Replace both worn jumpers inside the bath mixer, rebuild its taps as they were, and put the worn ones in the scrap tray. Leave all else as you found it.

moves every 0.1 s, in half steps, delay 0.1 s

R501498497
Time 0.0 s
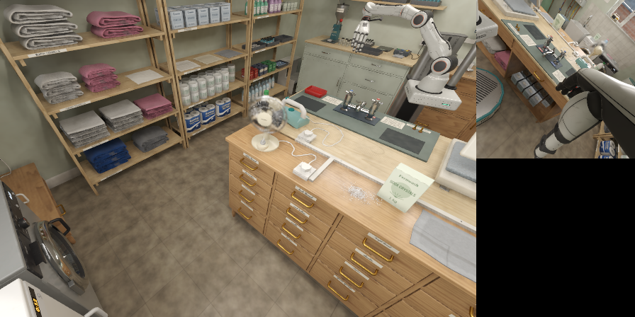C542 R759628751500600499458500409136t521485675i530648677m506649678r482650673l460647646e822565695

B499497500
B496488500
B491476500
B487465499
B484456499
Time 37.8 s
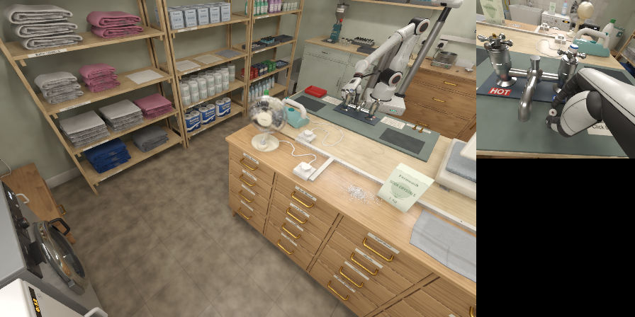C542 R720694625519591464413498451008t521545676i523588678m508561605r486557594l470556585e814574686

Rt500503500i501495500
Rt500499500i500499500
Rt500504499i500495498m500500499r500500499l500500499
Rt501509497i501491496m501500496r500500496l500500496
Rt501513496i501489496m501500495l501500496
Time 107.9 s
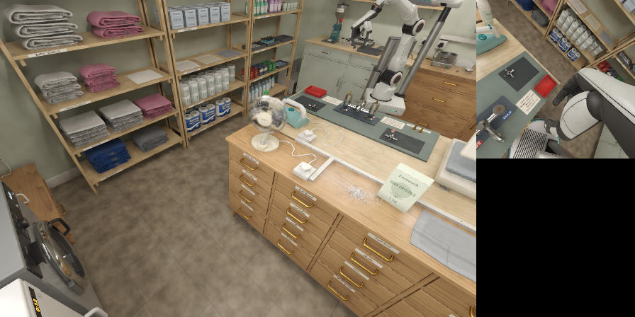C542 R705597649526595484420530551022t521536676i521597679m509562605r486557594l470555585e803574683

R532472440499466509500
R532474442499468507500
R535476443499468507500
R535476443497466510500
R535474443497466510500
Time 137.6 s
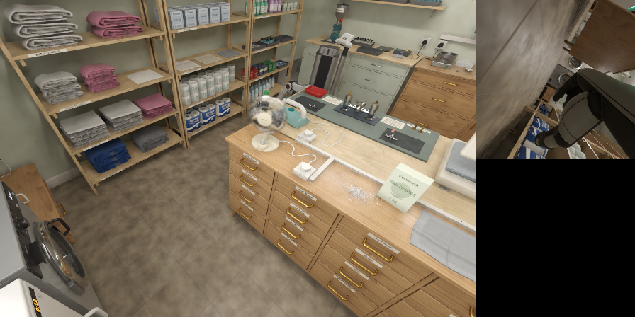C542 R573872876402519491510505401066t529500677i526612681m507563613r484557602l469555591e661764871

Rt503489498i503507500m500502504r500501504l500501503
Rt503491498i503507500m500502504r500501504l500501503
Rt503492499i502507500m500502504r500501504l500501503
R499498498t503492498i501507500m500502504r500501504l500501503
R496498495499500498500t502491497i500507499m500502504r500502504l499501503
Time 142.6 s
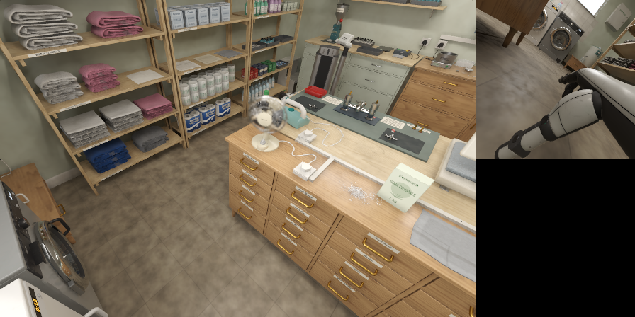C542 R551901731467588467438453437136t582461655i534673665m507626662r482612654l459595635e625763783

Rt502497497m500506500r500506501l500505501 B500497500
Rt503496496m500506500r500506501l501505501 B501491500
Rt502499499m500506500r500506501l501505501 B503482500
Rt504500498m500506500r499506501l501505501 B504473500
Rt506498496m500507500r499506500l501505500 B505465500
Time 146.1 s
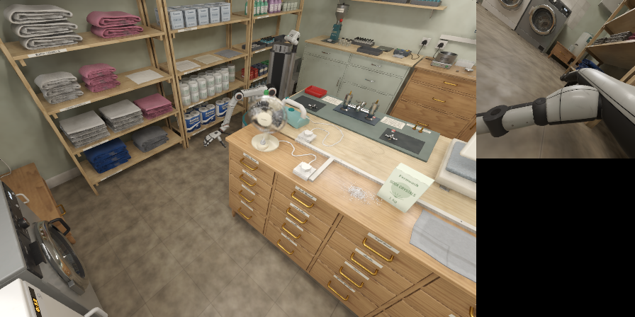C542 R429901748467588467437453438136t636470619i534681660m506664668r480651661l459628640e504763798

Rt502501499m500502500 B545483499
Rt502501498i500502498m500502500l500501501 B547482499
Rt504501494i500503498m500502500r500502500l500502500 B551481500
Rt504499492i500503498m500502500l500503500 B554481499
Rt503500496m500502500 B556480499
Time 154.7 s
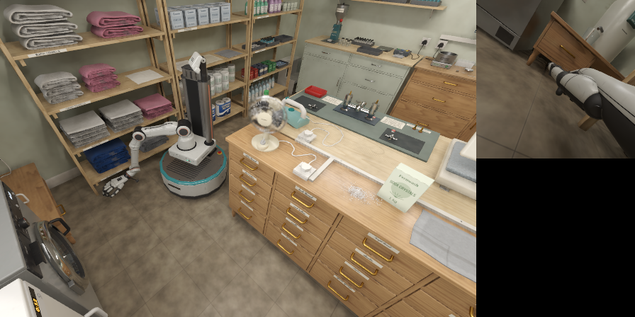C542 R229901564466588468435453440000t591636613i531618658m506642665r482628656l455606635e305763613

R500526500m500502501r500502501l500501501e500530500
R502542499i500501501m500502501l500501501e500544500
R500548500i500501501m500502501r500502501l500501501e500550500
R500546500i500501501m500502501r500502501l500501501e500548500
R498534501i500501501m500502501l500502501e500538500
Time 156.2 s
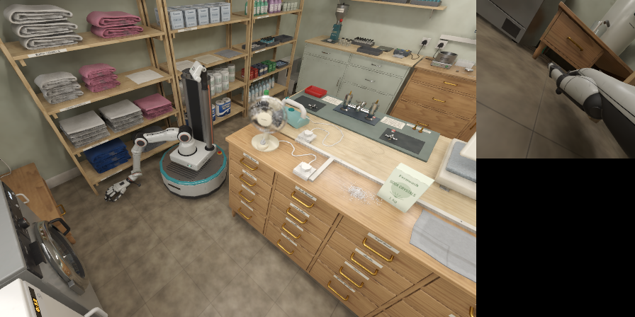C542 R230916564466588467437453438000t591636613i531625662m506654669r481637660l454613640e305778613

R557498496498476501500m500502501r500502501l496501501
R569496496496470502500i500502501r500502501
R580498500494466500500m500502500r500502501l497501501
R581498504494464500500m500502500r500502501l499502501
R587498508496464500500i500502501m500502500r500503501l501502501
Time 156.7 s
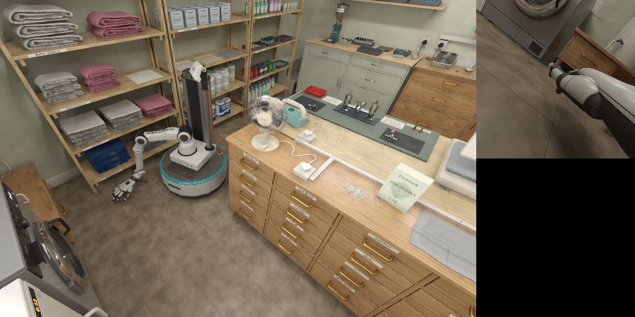C542 R248916563475587457455450426000t591636613i531628664m506657670r481641662l449614641e304777618

R587498512496464500500m500502500l502503500
R589498518496464500500m500502500r500503500l502503500
R593498523496464500500i500502501r500503500l502503500
R593498527496466500500m500502501l502502501
R587498529497466499500r500502501l502502501
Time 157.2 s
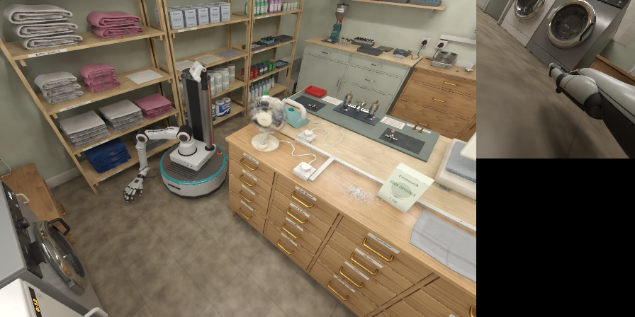C542 R273915567489584448482446417000t591636613i531631665m506660670r481645663l452619642e304777627

R584500531497468499500i500502501m500502501r500502501
R568500529497474499500m500503500l501502500
R552500522499480498500i500502501r499503500l500502500
R532498515499486498500i500502501m500503500
R516498507i500502501r500503500
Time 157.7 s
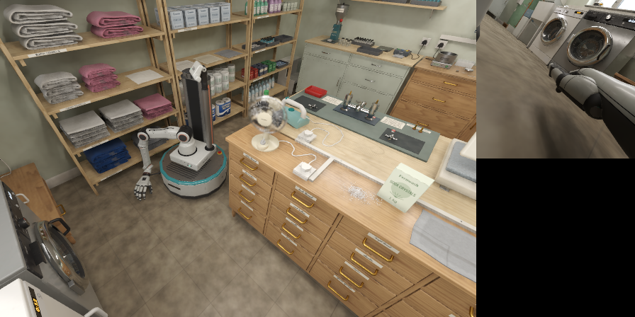C542 R293915573501583444503444417000t591636613i531634666m506664671r481649664l454622643e304778634

Ri500502501m500502500l500501501
Ri500503500m500502500r500502500
Ri500503500m500502500r500502500l500502501
Rm500502500l500502500
Ri500502501m500502500r500502500l500503500
R500500500500498500500m500502500
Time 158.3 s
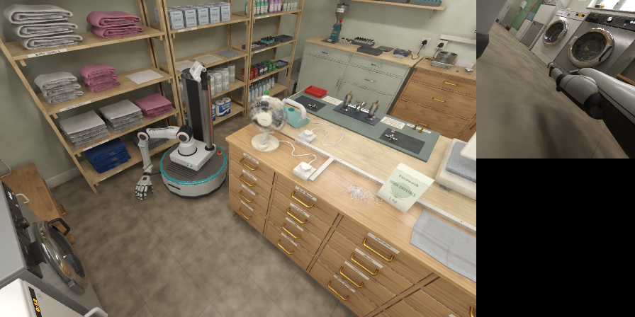C542 R294915574502583444504444417000t591636613i531639667m506668671r481652664l454625644e305778634

Ri500502501m500502500r500502500l500502500
R502500499500500500500i500502500m500502500l500502500
Ri500503500m500502500
Rm500502500r500502500
Ri500502500m500502500l499501500
Ri500502500m500502500
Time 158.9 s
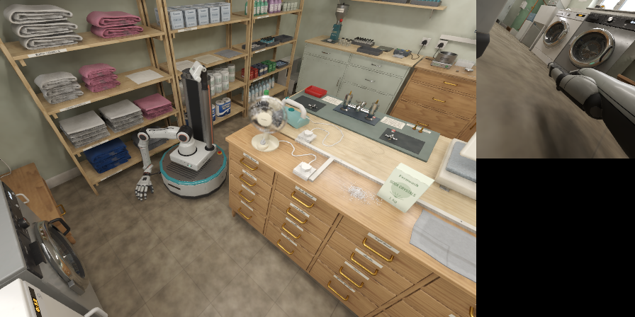C542 R294915574503583444504444417000t591636613i531643668m506672671r481656664l454628644e305779634

Rm500502500r500502500l500501500 B502500499
Ri500502500m500502500l500501500 B506502495
Rm500502500 B513503490
Rm500503500r500502500l500501500 B520505486
Ri500501500 B526506482
Rm500503499l500501500 B532508477
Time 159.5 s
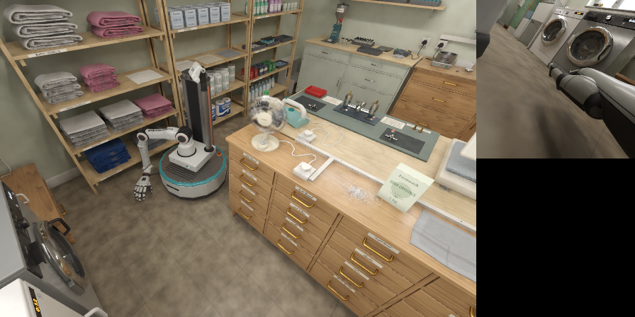C542 R291915572501583444502444417003t591636613i531646668m506676671r480658664l453629644e303779632

Ri500501500m500503499r500502500 B537509472
Ri500501500l500501500 B542510469
Rm500502500 B548510465
Ri500501500m500502500r500502500 B553511461
Rm500502500l499501500 B557512459
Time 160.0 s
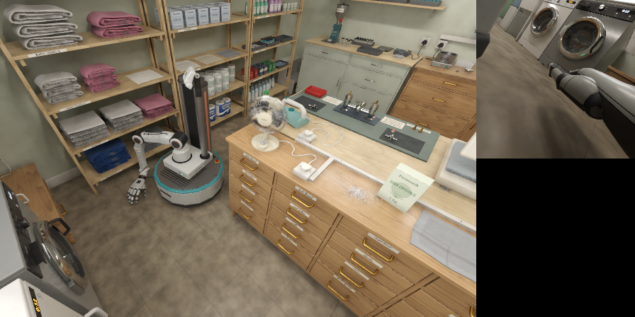C542 R278915562495583444493444418006t591636613i532647668m506680670r480661664l454631644e297779621

Ri500501500m500503499 B560513457
Rm500503499r500502500 B564514453
Ri500501500m500503499l500501500 B566514451
B569515450
Ri500501500m500502499r499502500 B569514450
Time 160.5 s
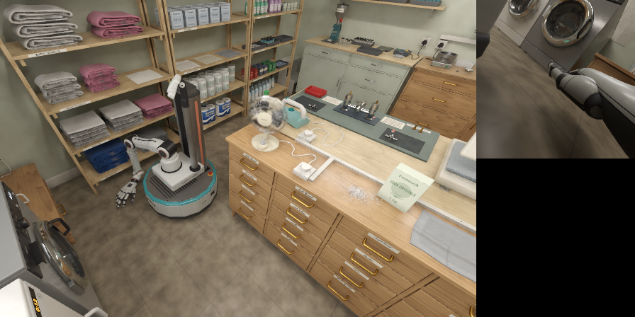C542 R257915551485583446479444420009t591636613i532648668m505684669r480664664l453632644e285779606

Rm500502499l500501500 B570514448
Ri500501500m500502499r500502500 B570515448
Rr500502500 B570515449
Ri500501500m500501500r500502499l500501500 B569514450
Ri500501500m500501500r500503499 B568514451
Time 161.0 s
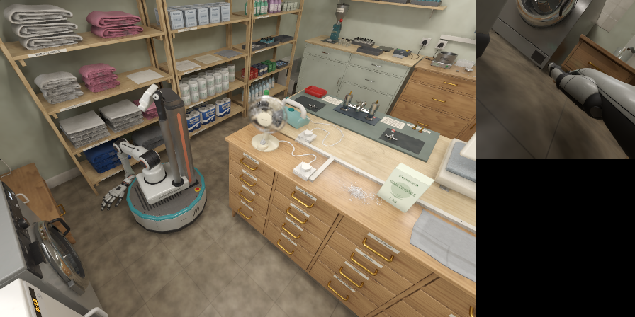C542 R230915543475583450463444426011t591636613i532649668m505687667r480667664l453633644e269779591

B565514452
Ri500501500l500501500 B561513455
R500498500r500502500 B559513456
Ri500501500 B555512460
Ri500501500r500502500l500501500 B551511463
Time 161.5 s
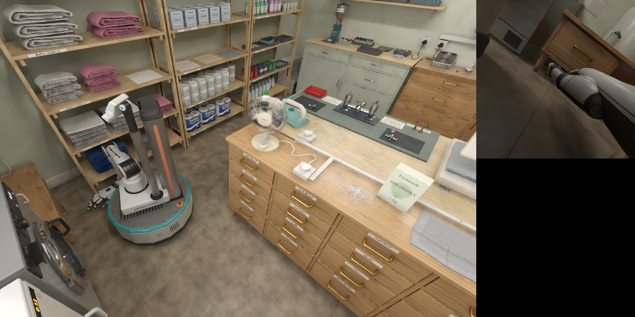C542 R205915541467583455451444433012t591636613i532650668m505688667r480671663l453635644e252779581

Rr500502499 B546510466
Ri500501500r500503499 B540509470
Ri500501500l500501500 B535508474
B529507479
Ri500501500r500502499 B522506484
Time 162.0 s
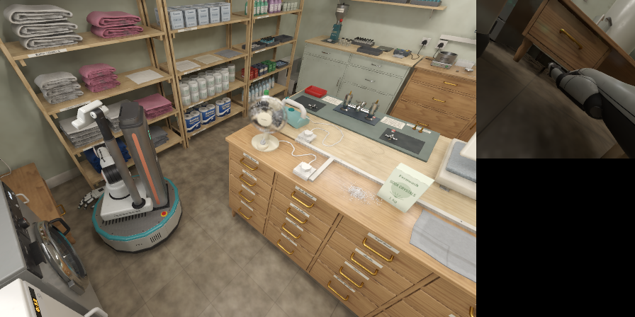C542 R188915542461583459443444440012t591636613i532652668m505688667r479675662l453636644e239779576

Rl500501500 B517504488
Ri500501500 B510503492
Ri500501500r500501500
Rl499501500
Ri500501500r500501500
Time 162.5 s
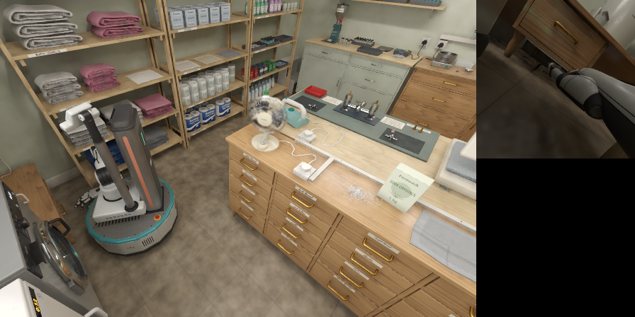C542 R182915543460583461440444443013t591636613i532653668m505688667r479677661l453637644e234779574

Ri500501500r500502499
Rl500501500
Ri500501500r500502499
Ri500501500l500501500
Rr500501500l500501500
Ri500501500r500501500l500501500
Ri500501500r500502499l500501500
Ri500501500l500501500
R498500496i500501500l500502500
R494504490498500501500i500501500
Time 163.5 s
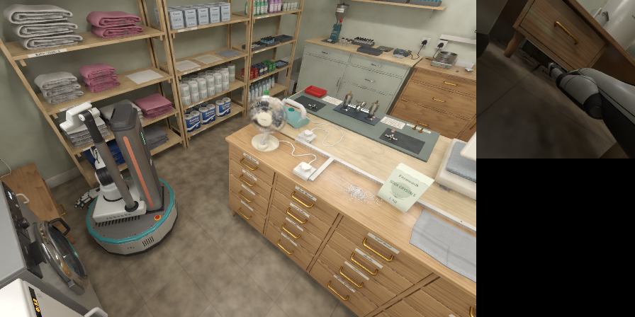C542 R182915543460583461440444443015t591636613i532657668m505688667r479682659l452641644e235779575

R484510476497498503500i500502500l500502500
R478514466496498506500l499502499
R473516459496498506500i501502500l499502499
R470518454494498507500i501502500l499502499
R471520456494498507500l500501500
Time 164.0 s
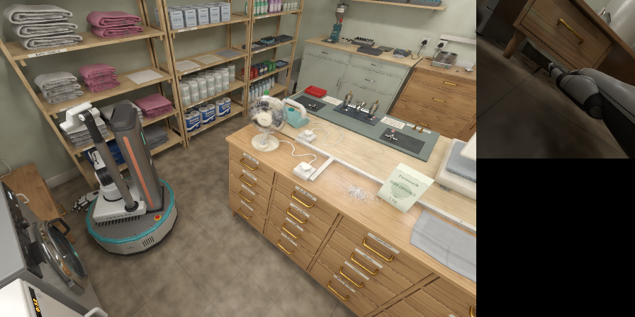C542 R176918534458580457443440443016t591636613i532660668m505688667r479682659l451644643e230784570

R470520454494498507500i500502499l500501500
R470518454494500507500i500503499l500501500
R472516453494500507500l500502500
R472514451496498506500i500501500
R471512449496498506500i500501500l500502499
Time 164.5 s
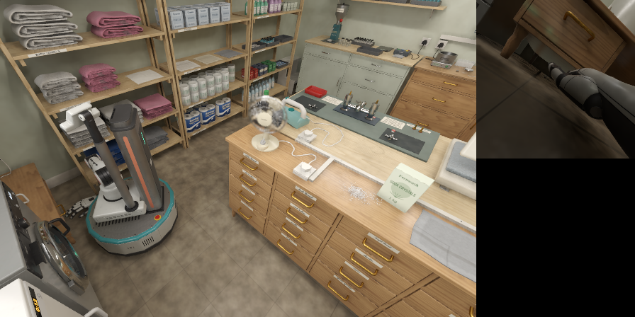C542 R168923521455575452447434446018t591636613i533664667m505688667r479682659l451647643e224794562

R472510447i500501500l499503499
R474506446i500502500
R474502446i500502500
R475502448i500502499l500503499
R477502453i500503499l500503498
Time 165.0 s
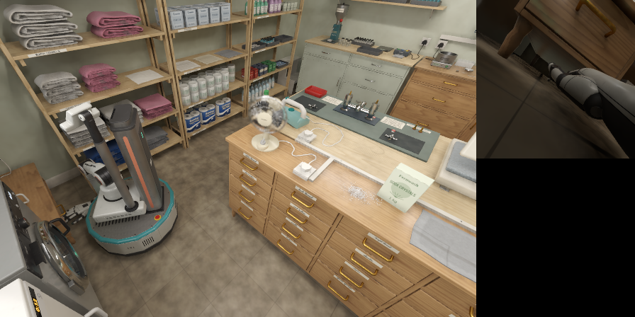C542 R160926506454574451449433446020t591636613i533666667m505688667r479682659l450650642e217798551

R481502458i500503499l500503498
R487500473l499503498
R494500485i500503499l500501499
Ri500503499l500501500
Ri500503499
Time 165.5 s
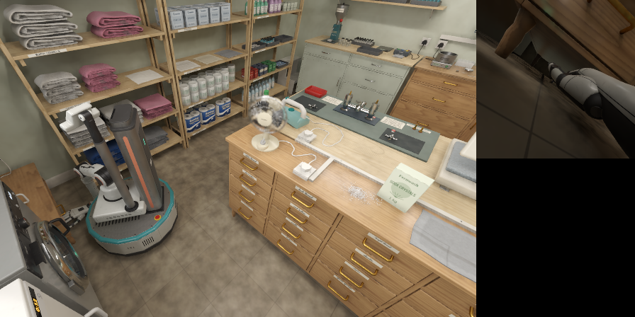C542 R157927498454574451449433446022t591636613i533671665m505688667r479682659l450654639e212799543

Ri500503498
Ri500504498l499502499
R498498501l499503498
R496498495
R493498488i500503498l500503498
R489500479
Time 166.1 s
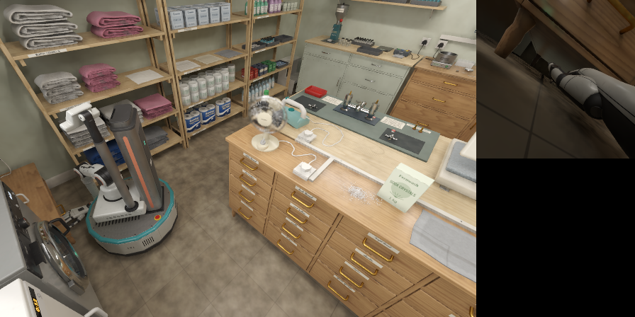C542 R156926498454574451449433447025t591636613i533676663m505688667r479682659l449658638e212799543

R484500470
R481500464l499502498
R481498463l499502498
R481498463
R481500464l500499501
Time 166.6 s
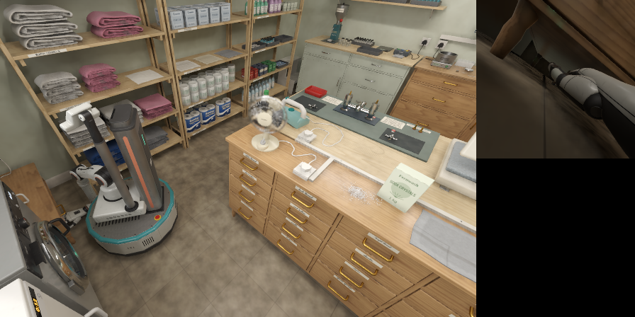C542 R152927490454574451449433446026t591636613i533679661m505688667r479682659l449661635e209799536

R481500464
R479498465
R478498466l500501500
R478500468
R476500469l500502499
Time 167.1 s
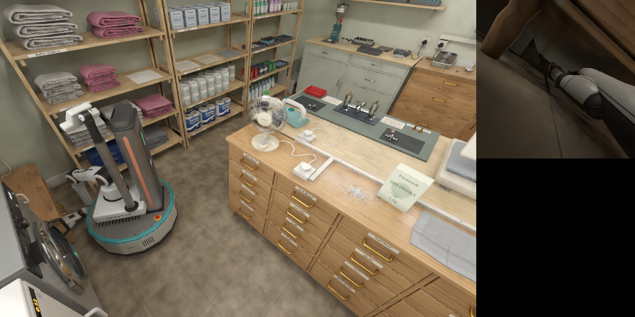C542 R146927480454574451449433446026t591636613i533679661m505688667r479682659l449661636e206800527

R474498467
R474498467l500501499
R476498469l500502498
R476498469l500502498
R473496470
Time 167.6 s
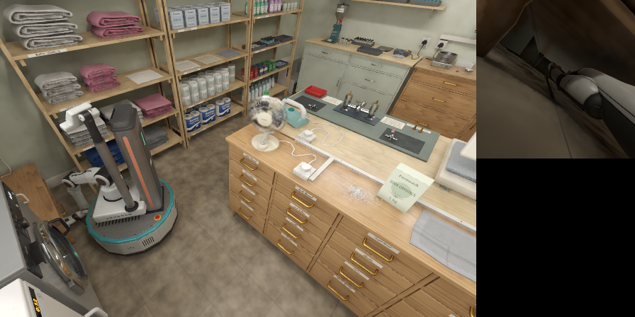C542 R139928471454574451449433446026t591636613i533679661m505688667r479682659l449661636e204801519

R475498469l499502498
R473498470l499502498
R474498472l499502498
R474498472l500502498
R474498472l500502498
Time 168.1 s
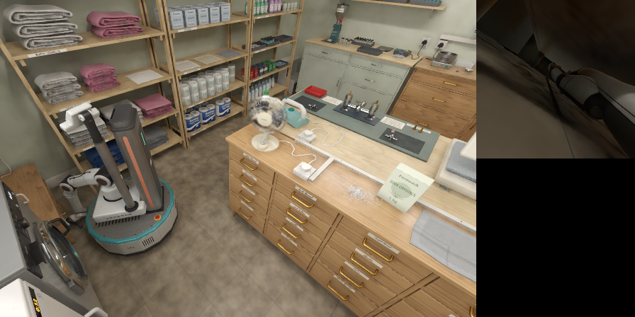C542 R131927463454574451449433446026t591636613i533679661m505688667r479682659l449660637e204803512

R474496472l500502498
R477496475l499502498
R484498481l499502498
R488498486l499502498
R492498490l500502498
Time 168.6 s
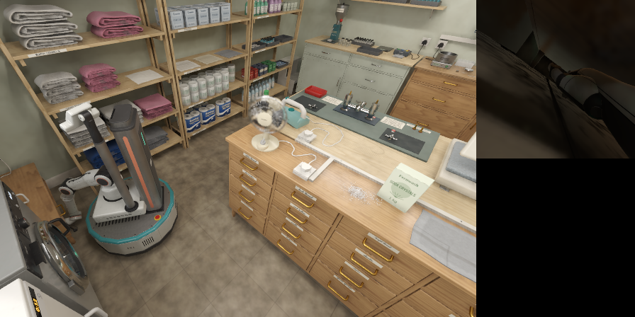C542 R125928456454574451449433446026t591636613i533679661m505688667r479682659l449657639e204805506

R493498494l500502498
R493498494l500502498
R493498492l500502499
R492498490
R493496488
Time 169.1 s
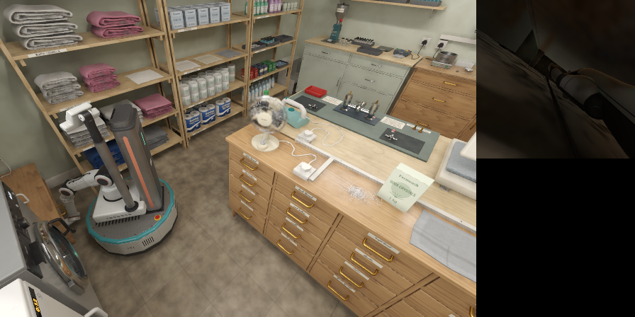C542 R123928455454574451449433447026t591636613i533679661m505688667r479682659l450654641e205807505

R492496486l499502498
R494496485
R500500500500500500500l499503498 B500500500
Rl499505496
hold
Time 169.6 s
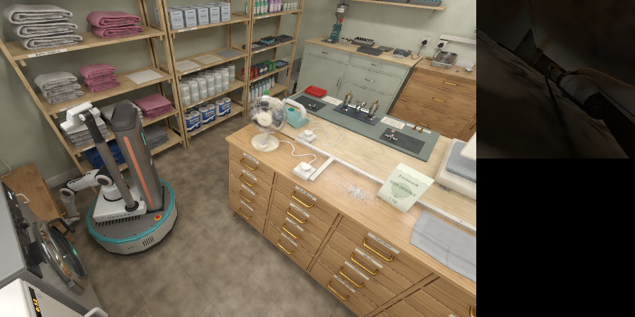C542 R122928455454574452448433447026t591636613i533679661m505688667r479682659l449658638e205808505

R499496498
hold
R501498502 B500500500
R505500507
R510502509
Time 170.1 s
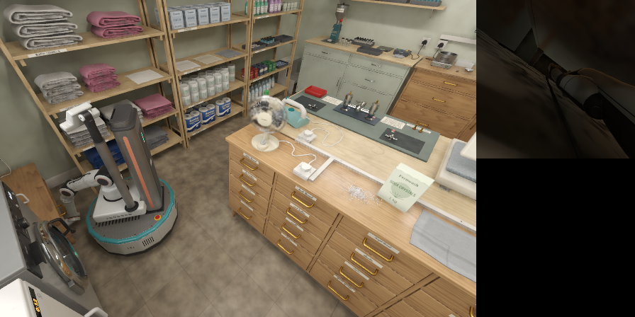C542 R122928455454574452448433447026t591636613i533679661m505688667r479682659l448662635e205808505

R511502511
R507500508
hold
hold
hold
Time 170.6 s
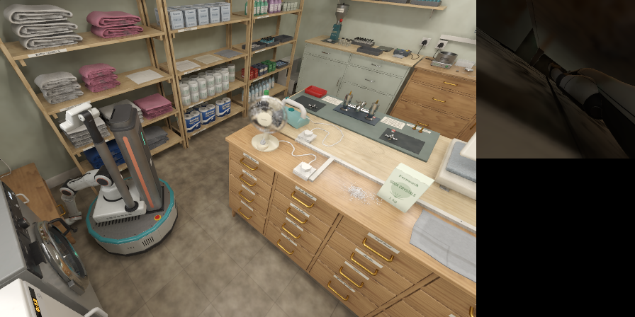C542 R124929457454574452448433447026t591636613i533679661m505688667r479682659l448662635e205807506

R503496503
R507494506
R509494507
R514492507499498503500
R512492508
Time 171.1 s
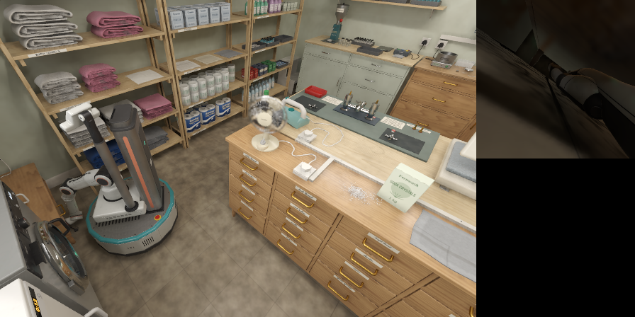C542 R126928458453574451448433447026t591636613i533679661m505688667r479682659l448662635e204806507

R507496506
R503498501
hold
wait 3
R499498498 B500498501
R500498496 B499497501
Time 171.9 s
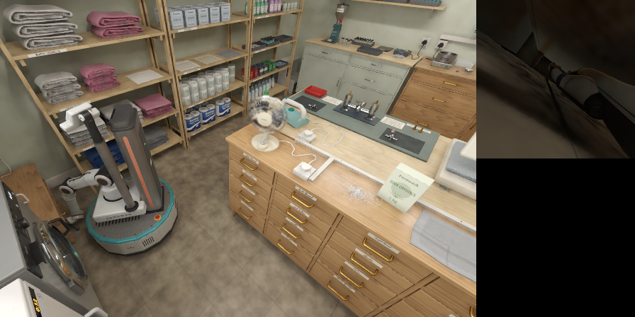C542 R127927459453573451449432447026t591636613i533679661m505688667r479682659l448662635e204805508

R500498494 B499496501
R500498494 B498495501
R497498493500502500500 B498494502
R498498490 B498493502
R497498488 B498492503
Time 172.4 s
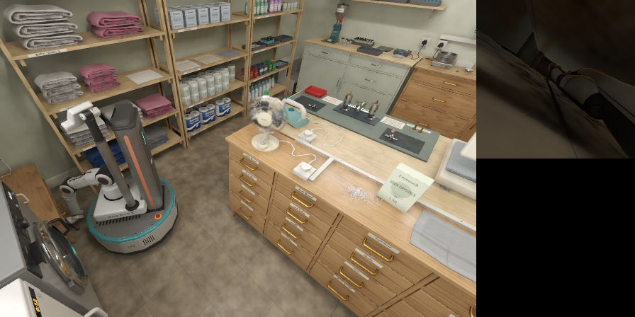C542 R128927459453574451449432447026t591636613i533679661m505688667r479682659l448662635e204805509

R497498488 B497491503
R497498486 B496490503
R496498484500502500500 B496489503
R498498484 B497488504
R498498484501502502500 B497487504
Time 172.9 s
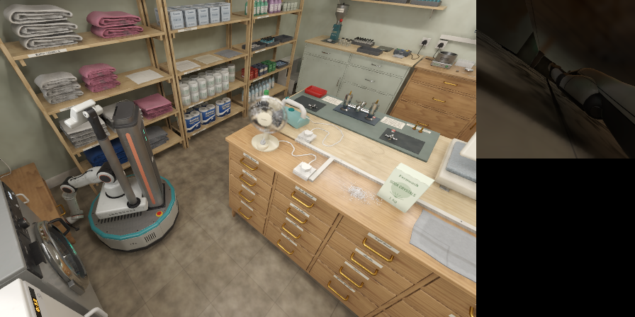C542 R128928459454574451449432447026t591636613i533679661m505688667r479682659l448662635e204805511

R495498483 B496487504
R496498480500502500500 B495486504
R496498480 B495486504
R494498481500502500500 B496485504
R495498478 B496485505
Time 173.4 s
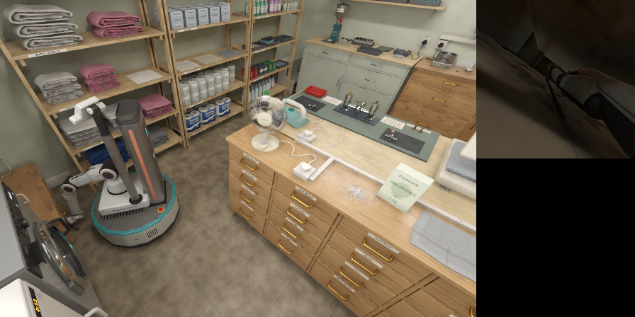C542 R128928459453574451449433447026t591636613i533679661m505688667r479682659l448662635e205805513

R496498480500502500500 B495485505
R495498478 B494484505
R495498478498502501500 B495484505
R495498478 B495484505
R495498478501502502500 B495484505
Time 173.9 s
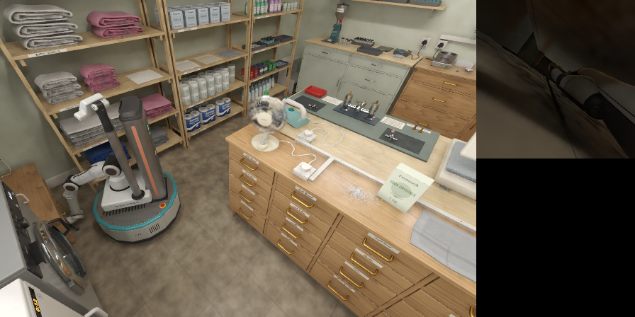C542 R128928459454574451449433447026t591636613i533679661m505688667r479682659l448662635e206806516

R495496478501502502500 B495484504
R494498481 B495484504
R495498478500502500500 B495484505
R495498478 B496485505
R494496481500502500500 B496485505
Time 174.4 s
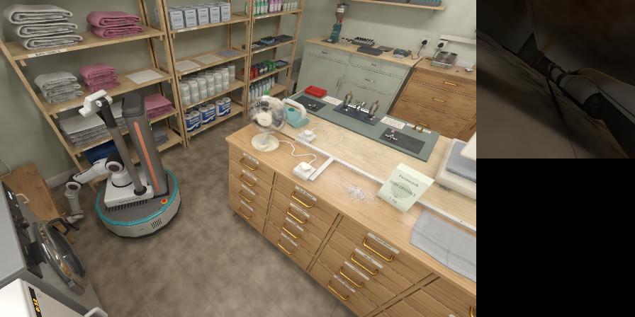C542 R128928459454574451449433446026t591636613i533679661m505688667r479682659l448662635e207806519

R497498482500502500500 B496486504
R496498480 B495486504
R495498483499502503500 B496487504
R498496484 B496487504
R498498484500502500500 B496488504
